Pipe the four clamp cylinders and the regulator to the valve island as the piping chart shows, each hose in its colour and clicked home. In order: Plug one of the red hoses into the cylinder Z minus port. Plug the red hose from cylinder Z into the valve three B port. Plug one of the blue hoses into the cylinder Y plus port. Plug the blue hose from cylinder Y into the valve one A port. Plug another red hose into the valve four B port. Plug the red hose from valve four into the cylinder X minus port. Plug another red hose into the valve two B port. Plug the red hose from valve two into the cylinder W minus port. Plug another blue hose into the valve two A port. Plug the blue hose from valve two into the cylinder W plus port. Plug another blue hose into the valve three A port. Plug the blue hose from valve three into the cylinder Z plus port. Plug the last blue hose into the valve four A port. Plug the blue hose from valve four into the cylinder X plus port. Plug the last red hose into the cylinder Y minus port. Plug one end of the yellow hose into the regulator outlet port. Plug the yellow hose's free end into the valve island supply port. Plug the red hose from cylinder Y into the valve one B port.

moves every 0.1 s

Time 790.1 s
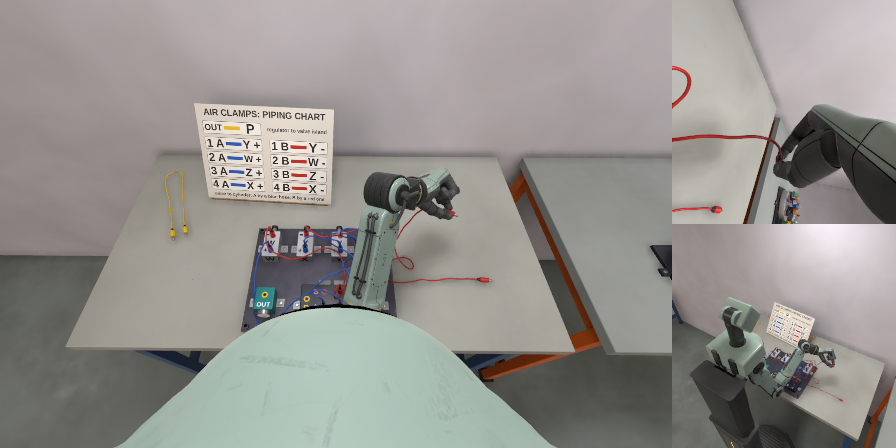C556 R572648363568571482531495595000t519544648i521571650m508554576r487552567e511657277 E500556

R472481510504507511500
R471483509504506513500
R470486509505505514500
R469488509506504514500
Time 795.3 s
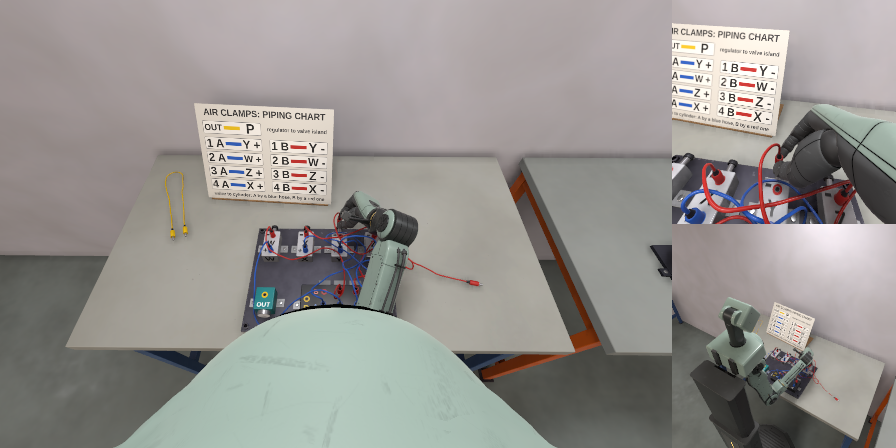C556 R508677374449585510518499598000t519544648i522571650m509554576r487552567e509661262 E500556

R501494495
R500497491
R500499488
R500499487
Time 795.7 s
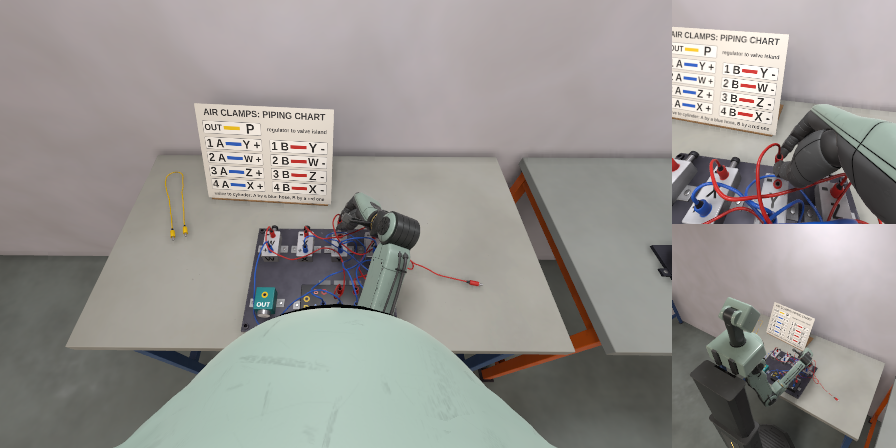C556 R508675371449585511518498598000t519545648i522571650m509554576r487552567e509661259 E500556

R500501488
R501504491
R501507495
R500506497
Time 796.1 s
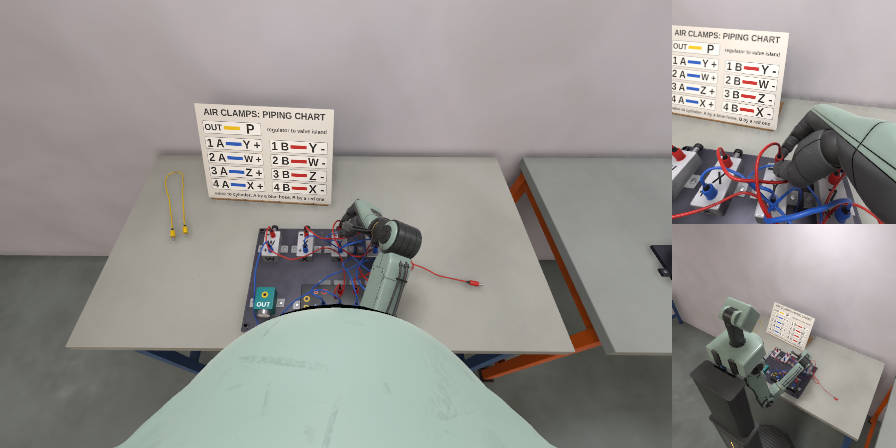C556 R508677367449585511518498598000t519545648i522571650m509554576r487552567e508662255 E500556

R500504499
hold
hold
hold
hold
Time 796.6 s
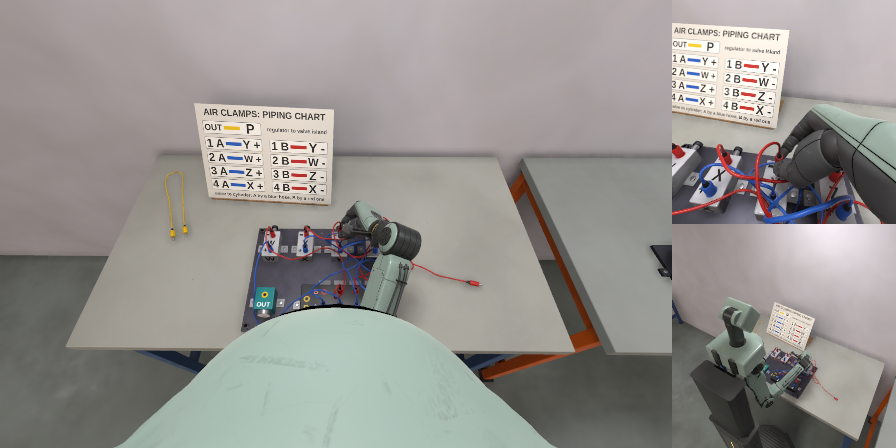C556 R508678366449585511518499598000t519545648i522570650m509554576r487552567e507662255 E500556

hold
hold
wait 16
R500501500
R500502501499500499500
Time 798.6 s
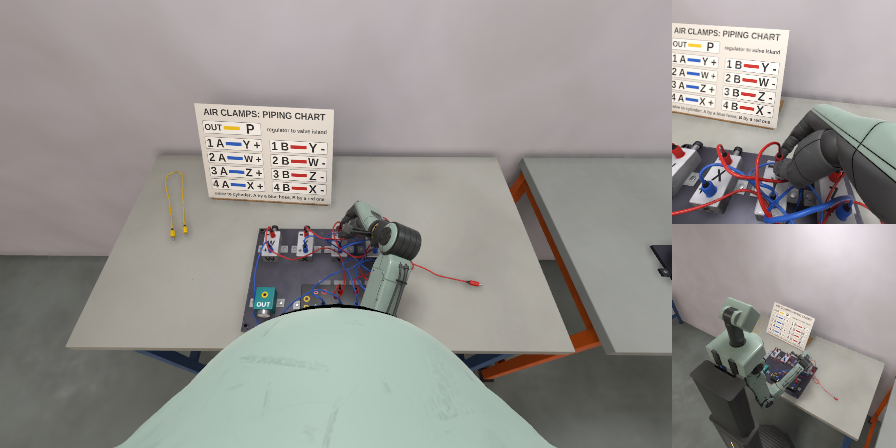C556 R508678366449585511518498598000t519545648i522569649m509554576r487552567e507662255 E500556

R500502504
R500501508499500499500
R501501510
R501501511
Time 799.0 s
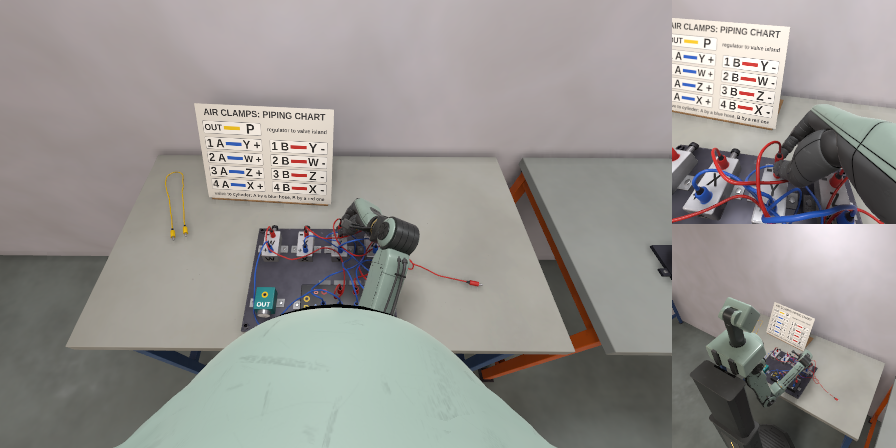C556 R508678369450586509518500598000t519545648i522569649m509554576r487552567e508661258 E500556

R500502511
R500502510t500505498i500496499
R501503509t501507498i501494499
R501502508t500497502i499504502m499498514r500496513
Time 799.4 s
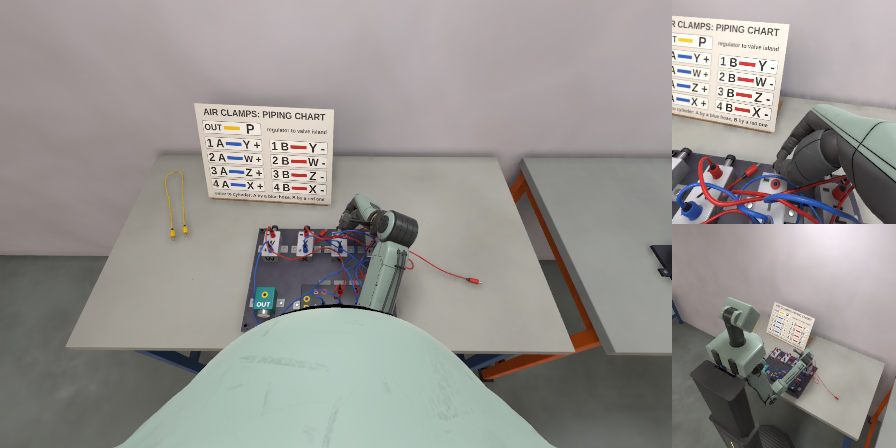C556 R509679373450586509518500598000t520550647i522565648m509554576r487552567e509661262 E500556

Rt499499502i499501502
Rt499501501i499500501
Rt500503500i500496500
R500500500t500501500
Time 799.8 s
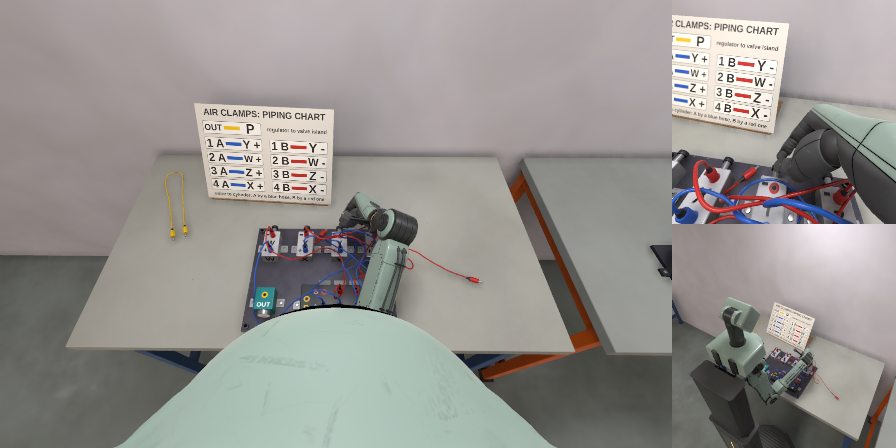C556 R509680375450586509518500598000t519549649i522566650m508552590r487548580e510660262 E500556

Rt501508497i501491497m500500498r500500498
Rt501512496i502488496m500500496r500500496
Rt501504499i501496499
Rm500500496r500500496
